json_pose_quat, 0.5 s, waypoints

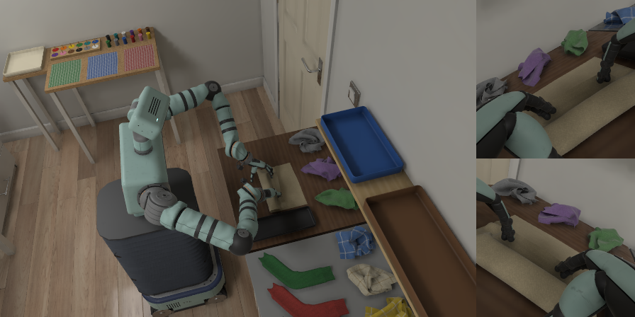R 511 -79 789, 0 34 -94, 100 0 0, 81, tips 13 -8 104, 18 87 105, 3 87 105. L 512 29 788, 0 -34 -94, -100 1 0, 81, tips 12 8 104, 17 -86 105, 3 -87 105. Base. Camera 283 -1055 2262, 8 64 -76, 97 -22 -9
{"right": {"position": [0.511, -0.079, 0.789], "rotation": [0.123, -0.696, -0.697, -0.124], "gripper": 0.081, "thumb": [0.013, -0.008, 0.104], "index": [0.018, 0.087, 0.105], "middle": [0.003, 0.087, 0.105]}, "left": {"position": [0.512, 0.029, 0.788], "rotation": [0.121, 0.694, -0.699, 0.123], "gripper": 0.081, "thumb": [0.012, 0.008, 0.104], "index": [0.017, -0.086, 0.105], "middle": [0.003, -0.087, 0.105]}, "base": [0.000, 0.000, 0.000]}

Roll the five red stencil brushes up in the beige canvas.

{"right": {"position": [0.517, -0.079, 0.805], "middle": [0.003, 0.088, 0.105]}, "left": {"position": [0.517, 0.030, 0.804], "thumb": [0.013, 0.009, 0.103], "index": [0.017, -0.087, 0.104], "middle": [0.003, -0.088, 0.105]}, "base": [0.000, 0.000, -0.001]}
